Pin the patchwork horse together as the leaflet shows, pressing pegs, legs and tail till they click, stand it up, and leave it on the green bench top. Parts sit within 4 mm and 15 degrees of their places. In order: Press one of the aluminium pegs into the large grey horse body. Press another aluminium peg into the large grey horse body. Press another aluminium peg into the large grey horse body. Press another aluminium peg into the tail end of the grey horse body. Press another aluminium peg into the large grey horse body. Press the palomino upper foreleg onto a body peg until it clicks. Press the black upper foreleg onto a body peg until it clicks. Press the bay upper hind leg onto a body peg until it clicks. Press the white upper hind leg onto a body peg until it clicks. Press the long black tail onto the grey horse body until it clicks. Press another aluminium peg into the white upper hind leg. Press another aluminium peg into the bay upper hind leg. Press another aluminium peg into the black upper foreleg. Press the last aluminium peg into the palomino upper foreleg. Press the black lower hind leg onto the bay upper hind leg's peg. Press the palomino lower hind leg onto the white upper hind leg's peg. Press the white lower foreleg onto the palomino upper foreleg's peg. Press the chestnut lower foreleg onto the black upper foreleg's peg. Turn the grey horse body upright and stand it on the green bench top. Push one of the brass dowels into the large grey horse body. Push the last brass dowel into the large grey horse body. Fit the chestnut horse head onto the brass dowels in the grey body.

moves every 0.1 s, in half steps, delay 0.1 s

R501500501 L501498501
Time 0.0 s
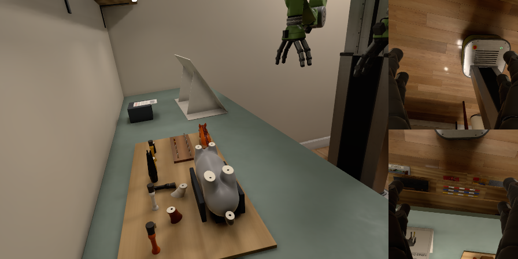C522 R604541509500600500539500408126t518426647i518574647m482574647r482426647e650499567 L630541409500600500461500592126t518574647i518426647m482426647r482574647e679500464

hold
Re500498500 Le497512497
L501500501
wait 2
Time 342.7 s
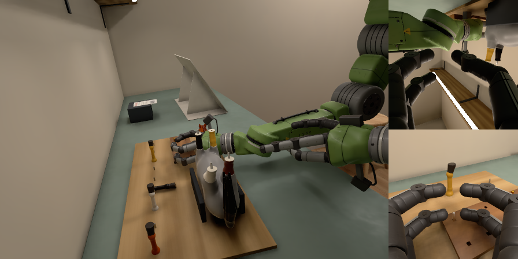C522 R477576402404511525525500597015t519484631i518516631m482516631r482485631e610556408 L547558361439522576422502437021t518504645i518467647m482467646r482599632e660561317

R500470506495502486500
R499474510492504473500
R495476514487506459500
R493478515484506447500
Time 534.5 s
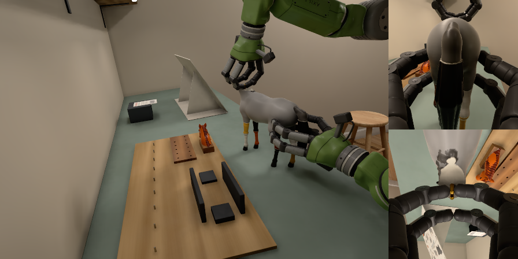C522 R531540422482593531414500449005t518489630i518509630m482508629r482492630e615505410 L552559383451482585587500550058t518537646i518463646m482464646r482536645e643524318

R502500500t501493501i500508501m500506501r500494501 Li502542487m502543483r502457481
Rt501495501i500506501m500504501 Li502542487m502543483r502457481
Li502542486m502543483r501457481
Ri500503501 Li502542486m502543483r501457481
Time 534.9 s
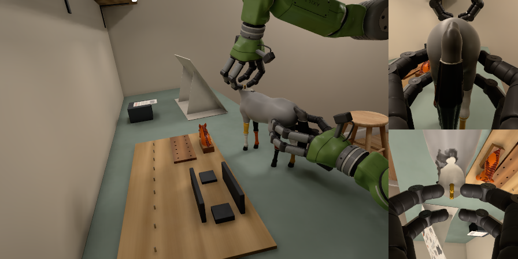C522 R531540422482593531414500449019t519482630i518517630m482515630r482485631e615505410 L552559383451482585587500550058t518537646i518463646m482464646r482536645e643524318

Rt500499501 Li502542487m502543483r501457481
Rt500499502i500502502 Li502542487m502543483r501457481
R504500500t500501500i500500501m500499499r500501499 Li502542487m502543483r501457481
R504494500t500505498i500494497m500493497r500506496 Li502542487m502543483r501457481
R502486500t500509496i500488494m500488494r500512494 Li502542487m502543483r501457481
R502474500t500510495i500486492m500487493r500513493 Li502542487m502543483r501457481
R502468500t500499502i500503503m500506503r500495503 Li502542487m502543483r501457481
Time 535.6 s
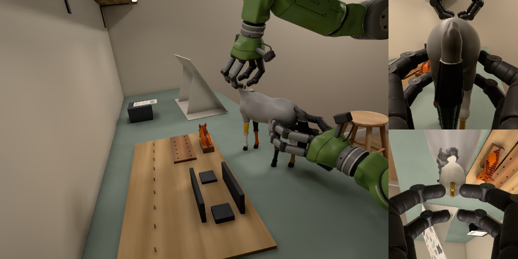C522 R531539422482593531414500449011t519486628i518513628m482510628r482490628e615505410 L552559383451482585587500550058t518537646i518463646m482464646r482536645e643524318

R502470500t500495504i500507505 Li502542487m502543483r501457481
R502478500 Li502542487m502543483r501457481
R502488500 Li502542487m502543483r501457481
Li502542487m502543483r501457481
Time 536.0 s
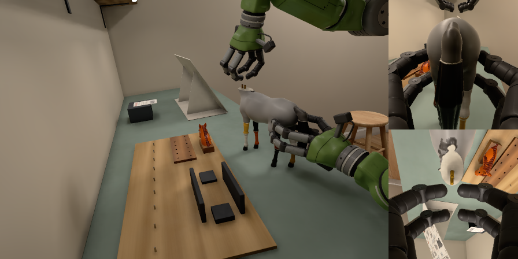C522 R531534422482593531414500449013t519485630i518514630m482514630r482486630e614502410 L552559383451482585587500550058t518537646i518463646m482464646r482536645e643524318

Li502542487m502543483r501457481
Rr500499500 Li502542486m502543483r501457480
Li502542486m501543483r501457480
Rt500493506i500507506m500507506r500493506 Li502542487m501543483r501457481
Rt500477515i500525516m500524516r500475516 Li502542487m501543483r501457481
Rt500459517i500540517m500540517r500460517 Li502542486m501543483r501457481
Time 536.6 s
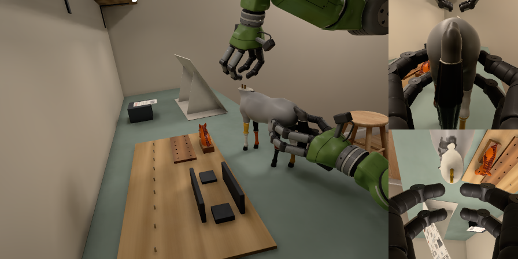C522 R531533422482593531414500450021t519481634i518518633m482519634r482482633e614502410 L552559383451482585587500550058t518537646i518463646m482464646r482535645e643524318

Rt500453510i500547511m500547511r500453511 Li502542486m501543483r501457481
Rt500464502 Li502542486m501543483r501457481
Rt500480498i500519499m500519498r500481499 Li502542487m501543483r501457481
Ri500511498m500510498r500490498 Li502542487m501543483r501457481
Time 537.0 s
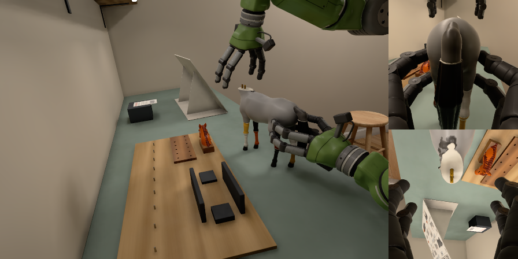C522 R531533422482593531414500449119t519431648i518566648m482567649r482434649e614502410 L552559383451482585587500550058t518537646i518463646m482464646r482535645e643524318

Rt500497499m500506498 Li502542487m501543483r501457481
Ri500504499 Li502542486m501543483r501457481
R500498500500502500500t500509500i500496500m500496500r500503500 Li502542486m501543483r501457481
R492498499500504500500t500514500i500489500m500490500r500510500 Li502542487m501543483r501457481
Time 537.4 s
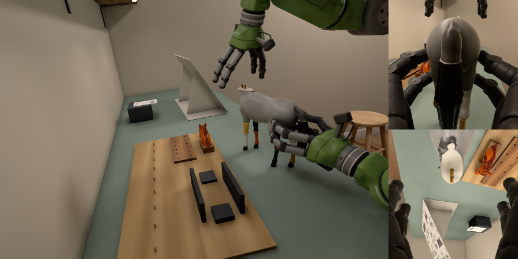C522 R531533422482593531414500450126t519426647i518574647m482574647r482427647e614502410 L552559383451482585587500550058t518537646i518463646m482464646r482535645e643524318

R482498499498506500500i500489500m500488500r500511500 Li501542487m501543483r501457481
R472500500498510498500t500508499i500490499m500490499r500510499 Li501542487m501543483r501457481
R464498501496512498500t500505499i500490499m500490499r500509499 Li501542486m501543483r501457481
R458498501496514500500t500504500i500490500m500489500r500510500 Li501542487m501543483r501457481
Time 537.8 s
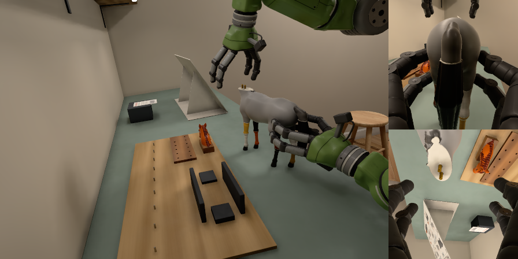C522 R526533422485594531411500455103t519441647i518560647m482560647r482440647e609501409 L552559383451482585587500550058t518537646i518463646m482464646r482535645e643524318

R454498498496516500500t500504500i500489500m500488500r500511500 Li501542487m501543483r501457481
R454498498496516500500t500506500i500488500m500487500r500512500 Li501542487m501543483r501457481
R454498500494516500500t500507500i500489500m500488500r500511500 Li501542487m501543483r501457481
R454498500494514500500t500508500i500488500m500488500r500511500 Li501542487m501543483r501457481
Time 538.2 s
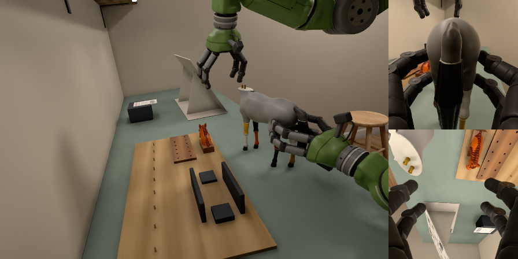C522 R516533422489595529406500466084t519447646i518547647m482546647r482452647e596499409 L552559383451482585587500550058t518537646i518463646m482464646r482535645e643524318

R458500499496514500500t500508500i500488500m500488500r500512500 Li501542487m501543483r501457481
R462506499496512500500t500508500i500488500m500490500r500512500 Li501542487m501543483r501457481
R466512499496510500500t500508500i500495500m500495500r500505500 Li501542487m501543483r501457481
R472516500498510502500t500509500i500495500m500496500r500505500 Li501542487m501543483r501457481
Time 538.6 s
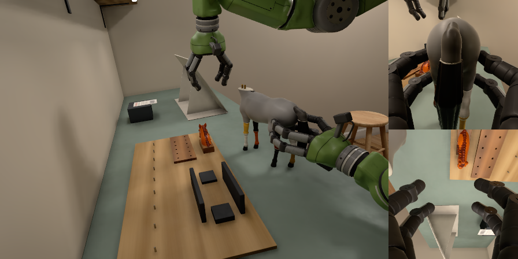C522 R506534422494596527403501475061t519457646i518534647m482533647r482466647e585497409 L552559383451482585587500550058t518537646i518463646m482464646r482535645e643524318

R478520498498508502500t500504500i500498500m500499500r500502500 Li501542487m501543483r501457481
R484526499498506500500t500504499i500490498m500490498r500511498 Li501542487m501543483r501457481
R488532499498504500500t500503500i500499500m500499500r500502500 Li501542487m501543483r501457481
R492538499500502502500t500505500 Li501542487m501543483r501457481
